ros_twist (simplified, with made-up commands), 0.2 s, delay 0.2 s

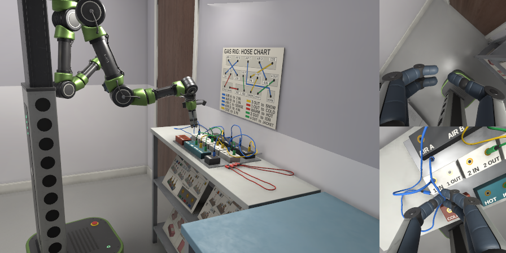R 610 -271 950, 15 -8 -98, -51 -86 -1, 0, tips 0 -5 146, 12 5 147, -12 6 147. L 359 341 1058, 11 33 -94, 48 -84 -24, 16, tips 0 17 130, 12 -16 131, -12 -16 130. Base. Camera -299 -1572 1334, 54 80 -24, 83 -55 3

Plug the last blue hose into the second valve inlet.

right_twist: {linear: {x: 0.000, y: 0.000, z: 0.000}, angular: {x: 0.00, y: 0.00, z: 0.00}}
right_gripper: {position: 0.000}
right_thumb: {thumb_x: 0.000, thumb_y: 0.000, thumb_z: 0.000}
right_index: {index_x: 0.000, index_y: 0.000, index_z: 0.000}
right_middle: {middle_x: 0.000, middle_y: 0.000, middle_z: 0.000}
left_twist: {linear: {x: 0.000, y: 0.000, z: 0.000}, angular: {x: 0.00, y: 0.00, z: 0.00}}
left_gripper: {position: 0.016}
left_thumb: {thumb_x: 0.000, thumb_y: 0.000, thumb_z: 0.000}
left_index: {index_x: 0.000, index_y: 0.000, index_z: 0.000}
left_middle: {middle_x: 0.000, middle_y: 0.000, middle_z: 0.000}
cmd_vel: {linear: {x: 0.000, y: 0.000}, angular: {z: 0.00}}
